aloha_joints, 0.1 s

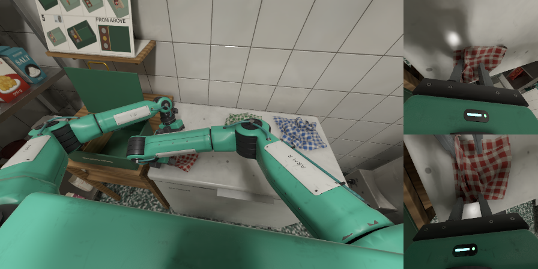R joints 69 -20 -103 76 -122 98 105, 434 212 31, 30 -27 -92, -11 -96 24, 36. L joints 59 42 -75 89 -83 84 30, 537 191 33, -36 -35 -87, -13 -90 41, 36. Torso joints 719. Base. Head 9 52. Camera 130 15 653, 61 9 -79, 15 -99 0
[1.024, 0.741, -1.316, 1.551, -1.446, 1.465, 0.515, 0.33, 1.212, -0.347, -1.805, 1.335, -2.130, 1.718, 1.830, 0.33, 0.719, 0.000, 0.000, 0.000, 0.150, 0.901]

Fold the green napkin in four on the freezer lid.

[1.035, 0.748, -1.314, 1.563, -1.441, 1.478, 0.527, 0.33, 1.223, -0.352, -1.794, 1.337, -2.122, 1.728, 1.828, 0.33, 0.719, 0.000, 0.000, 0.000, 0.150, 0.901]
